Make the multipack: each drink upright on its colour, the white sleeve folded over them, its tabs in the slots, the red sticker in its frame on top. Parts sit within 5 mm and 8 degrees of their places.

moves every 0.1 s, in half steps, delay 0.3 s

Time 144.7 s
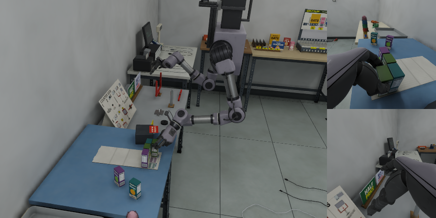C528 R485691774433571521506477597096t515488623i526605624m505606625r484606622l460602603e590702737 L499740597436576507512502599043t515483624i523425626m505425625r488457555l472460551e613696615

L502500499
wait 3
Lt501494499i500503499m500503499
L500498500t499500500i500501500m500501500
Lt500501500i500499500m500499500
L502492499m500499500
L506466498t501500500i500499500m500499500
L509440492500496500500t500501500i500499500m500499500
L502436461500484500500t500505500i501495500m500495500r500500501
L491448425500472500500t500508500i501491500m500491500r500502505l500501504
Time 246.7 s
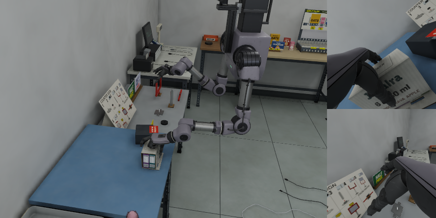C528 R494691735430571509489477597096t515488623i526605624m505606625r484606622l460602603e604702716 L493741585459591505590541486096t515513623i526395624m505394625r489460566l473462559e614701591

L504504500
L504504500
hold
Lr500501500
Lr500501500
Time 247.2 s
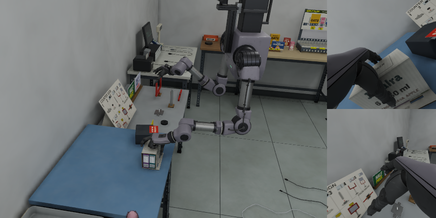C528 R494691735430571509489477597096t515488623i526605624m505606625r484606622l460602603e604702716 L494741585459591505590541486096t515513623i526395624m505394625r489460567l473462559e615701591

Lr500500499
hold
hold
Lr500500501
hold
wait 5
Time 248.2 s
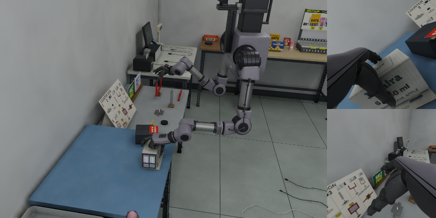C528 R494691735430571509489477597096t515488623i526605624m505606625r484606622l460602603e604702716 L494741585459591505590541486096t515513623i526395624m505394625r489460566l473462559e615701591

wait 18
L502502499r500501502
L502502499501500502500
hold
L500502500r500500501
L500502500501500502500
hold
Lr500500499
Lr500500499
hold
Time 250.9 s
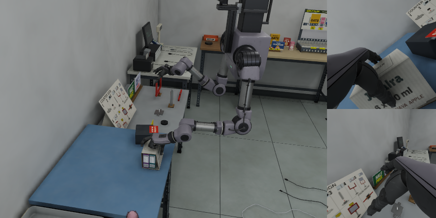C528 R494691735430571509489477597096t515488623i526605624m505606625r484606622l460602603e604702716 L494741585458591505590542486096t515513623i526394624m505394625r489460567l473462559e615701591

Lt500498500
hold
Lt500498501
Li500501500
Li500502500
Lt500497501i500503501
Li499506502
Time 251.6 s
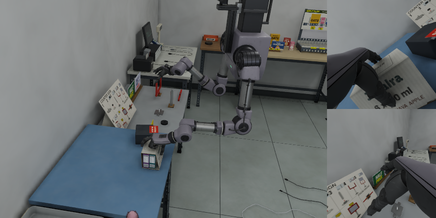C528 R494691735430571509489477597096t515488623i526605624m505606625r484606622l460602603e604702716 L494741585458591506590542486096t515513622i526394624m505394625r489460566l473462559e615700591

L501500502501500502500i499509503
L500500500502500503500
L500502500500500504500i499508502
L500504500500500504500t501496501i499507502
L503504501500500504500i499508502
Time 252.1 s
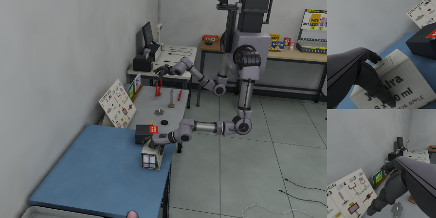C528 R494691735430571509489477597096t515488623i526605624m505606625r484606622l460602603e604702716 L494740585457590506589543487096t515513623i526397625m505394625r489460566l473462559e615700591

L502504499
L500506500499500503500t501495501
Lt501494501i499508501
Li499508502
Lt501494501
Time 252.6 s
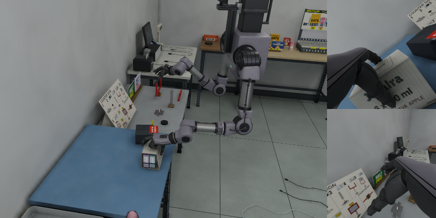C528 R494691735430571509489477597096t515488623i526605624m505606625r484606622l460602603e604702716 L494740585454589507588546487096t515514622i525400626m505394625r489460566l473462559e616700591

Li499509502
Lt501497500i499508501
Lr500499500
Lt500498500i499507501
L503504501t500497501i499509502r500499501
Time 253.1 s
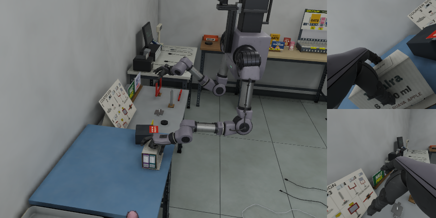C528 R494691735430571509489477597096t515488623i526605624m505606625r484606622l460602603e604702716 L494740585453588506587547487096t516510623i525401626m505394625r489460566l473462559e616700591

Lr500500501
hold
Li499507501
Lt501497501i499506501
hold
Li499507501
hold
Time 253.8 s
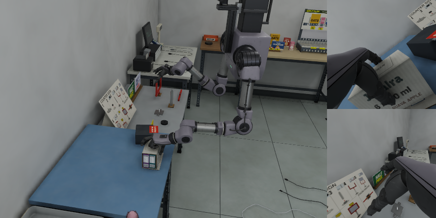C528 R494691735430571509489477597096t515488623i526605624m505606625r484606622l460602603e604702716 L494740585453588507587547487096t515510623i525403626m505394625r489459566l473462559e616700591

hold
Lt500498500i499507502
hold
Li499507501
Li499506501
Li500505500
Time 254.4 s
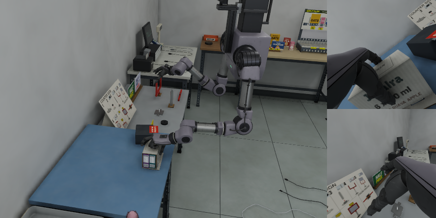C528 R494691735430571509489477597096t515488623i526605624m505606625r484606622l460602603e604702716 L494740585453588507587547487096t516510623i525403627m505394625r489459566l473462559e617700591

Li500504501
hold
Lr500501500
hold
hold
Li500504501
hold
Lr500500499
Li500503500
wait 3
Lr500500501
hold
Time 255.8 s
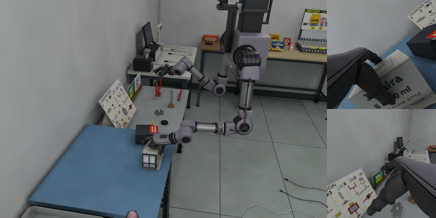C528 R494691735430571509489477597096t515488623i526605624m505606625r484606622l460602603e604702716 L494741585454588506587547487096t515510623i525402626m505394625r489460565l473462559e616700591

Li500504501
hold
Li499505501
hold
Li499506501
hold
hold
hold
hold
Lr500500501
hold
hold
hold
hold
hold
hold
hold
hold
hold
Lr500500501
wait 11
Lr500501501
hold
hold
Lr500500501
hold
hold
hold
L500506500
L500508500r500499501
L503510501r500499501
hold
hold
L503510501502500499500
hold
L503508501
L503504501
L502502499501500497500r500501501
L502498499500500493500t499498500r500501501
L502494499499500491500
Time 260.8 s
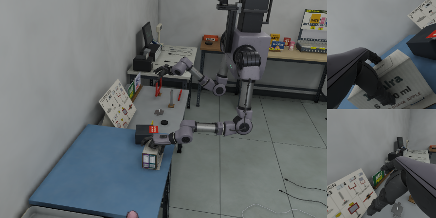C528 R494691735430571509489477597096t515488623i526605624m505606625r484606622l460602603e604702716 L494741585454588506587547487096t515510623i525403626m505394625r489459566l473462559e616701591

L502494499499500491500
L503496501498500494500r500500499
L503496501498500494500t500501500
Lt500503500
Lt501504500
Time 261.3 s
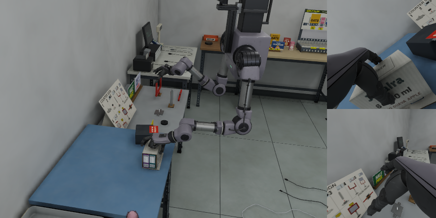C528 R494691735430571509489477597096t515488623i526605624m505606625r484606622l460602603e604702716 L494740585459591506590542487095t515508623i525403626m505394625r489460567l473462559e615701591

Li500504501
hold
hold
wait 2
Li500503500
Li500502500
